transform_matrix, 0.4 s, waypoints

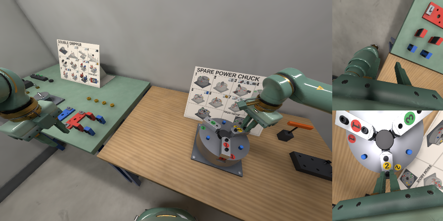R 431 -336 148, -2 0 -100, 95 30 -2, 12. L 348 376 196, -1 0 -100, 99 -17 -1, 42. Base. Camera 153 1 537, 69 1 -72, 1 -100 0
right matrix: -0.304 0.953 -0.016 0.431 0.953 0.304 -0.003 -0.336 0.002 -0.016 -1.000 0.148; gripper: 0.012
left matrix: 0.167 0.986 -0.006 0.348 0.986 -0.167 -0.003 0.376 -0.004 -0.006 -1.000 0.196; gripper: 0.042
base: 0.000 0.000 0.000

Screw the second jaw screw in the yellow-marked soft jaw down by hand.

right matrix: 0.615 0.789 -0.012 0.431 0.789 -0.615 0.011 -0.336 0.001 -0.016 -1.000 0.148; gripper: 0.000
left matrix: 0.167 0.986 -0.006 0.348 0.986 -0.167 -0.003 0.376 -0.004 -0.005 -1.000 0.196
